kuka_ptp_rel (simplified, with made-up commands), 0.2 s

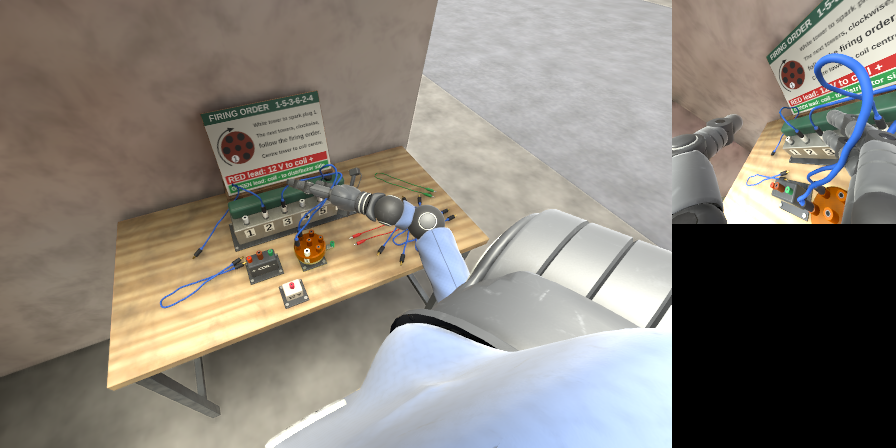R joints -13 15 30 125 -49 -17 170, 678 -394 293, 93 32 -18, 12 -72 -68, 110, tips 0 -67 177, 15 66 178, -15 66 178. Torso joints 938. Base. Head -38 50. Camera 113 -55 900, 51 -40 -77, -62 -78 0

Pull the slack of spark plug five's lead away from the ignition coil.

PTP_REL {A1 -3.24, A2 0.67, A3 2.52, A4 1.80, A5 -0.63, A6 2.04, A7 -0.61}
GRIP(110.6)
